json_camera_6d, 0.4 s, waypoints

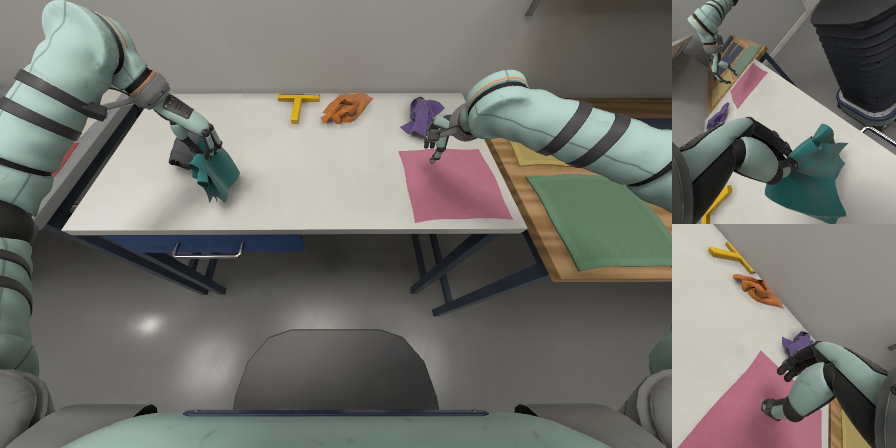R 228 -174 536, 0 49 87, 0 -87 49, 36, tips 13 15 104, 18 63 105, 3 64 105. L -283 -151 479, -20 48 85, -98 -10 -17, 0, tips 14 -35 103, 18 -47 105, 4 -48 105. Base. Head 0 50. Camera 1305, 0 -50 -87
{"right": {"position": [0.228, -0.174, 0.536], "rotation": [-1.000, 0.002, -0.001, -0.002, -0.872, 0.490], "gripper": 0.036, "thumb": [0.013, 0.015, 0.104], "index": [0.018, 0.063, 0.105], "middle": [0.003, 0.064, 0.105]}, "left": {"position": [-0.283, -0.151, 0.479], "rotation": [-0.003, 0.870, -0.492, -0.980, -0.099, -0.170], "gripper": 0.000, "thumb": [0.014, -0.035, 0.103], "index": [0.018, -0.047, 0.105], "middle": [0.004, -0.048, 0.105]}, "base": [0.000, 0.000, 0.000], "head": [-0.001, 0.873]}

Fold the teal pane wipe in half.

{"right": {"position": [0.228, -0.174, 0.536], "rotation": [-1.000, 0.001, -0.003, -0.003, -0.872, 0.490], "gripper": 0.036, "thumb": [0.013, 0.015, 0.104], "index": [0.018, 0.063, 0.105], "middle": [0.003, 0.064, 0.105]}, "left": {"position": [-0.245, -0.141, 0.494], "rotation": [-0.003, 0.869, -0.495, -0.966, -0.131, -0.224], "gripper": 0.000, "thumb": [0.014, -0.049, 0.097], "index": [0.017, -0.037, 0.100], "middle": [0.004, -0.043, 0.102]}, "base": [0.000, 0.000, 0.000], "head": [0.000, 0.873]}
